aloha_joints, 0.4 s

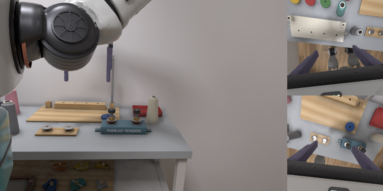R joints -23 129 29 110 -56 78 -138, 400 -321 188, 0 0 -100, -13 -99 0, 128. L joints 112 24 -86 106 -67 97 -96, 369 53 208, 0 0 -100, 0 -100 0, 128. Torso joints 291. Base. Camera -343 -218 316, 89 -38 -24, -38 -92 6
[1.950, 0.412, -1.499, 1.847, -1.172, 1.686, -1.671, 1.00, -0.404, 2.255, 0.505, 1.922, -0.979, 1.370, -2.408, 1.00, 0.291, 0.000, 0.000, 0.000]

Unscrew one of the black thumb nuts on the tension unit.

[1.950, 0.412, -1.499, 1.847, -1.172, 1.686, -1.671, 1.00, -0.309, 2.312, 0.352, 1.941, -0.918, 1.293, -1.721, 0.52, 0.291, 0.000, 0.000, 0.000]
